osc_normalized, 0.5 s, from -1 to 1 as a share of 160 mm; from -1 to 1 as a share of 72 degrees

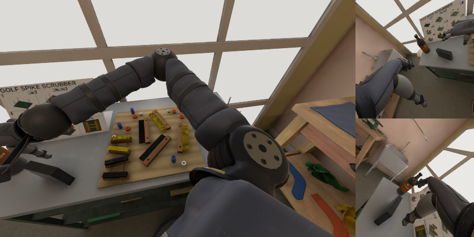R 564 68 295, 42 18 -89, 68 59 44, 96, tips 15 -12 123, 23 106 124, 6 106 125, -10 40 66, -21 39 59. L 401 304 462, 0 0 -100, -100 0 0, 96, tips 15 12 123, 21 -106 124, 4 -106 125, -13 -107 122, -28 -104 102. Base. Head -52 44. Camera 100 -65 604, 44 -57 -70, -79 -61 0

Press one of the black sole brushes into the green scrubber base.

[-0.276, -0.249, -0.319, 0.107, 0.334, -0.487, -1.00, 0.000, 0.000, 0.000, 0.000, 0.000, 0.000, 0.000, 0.000, 0.000, 0.000, 0.000, 0.000, 0.000, 0.000, 0.000, 0.000, 0.000, 0.000, 0.000, 0.000, 0.000, -1.00, 0.000, 0.000, 0.000, 0.000, 0.000, 0.000, 0.000, 0.000, 0.000, 0.000, 0.000, 0.000, 0.000, 0.000, 0.000, 0.000, 0.000, 0.000, 0.000, 0.000]
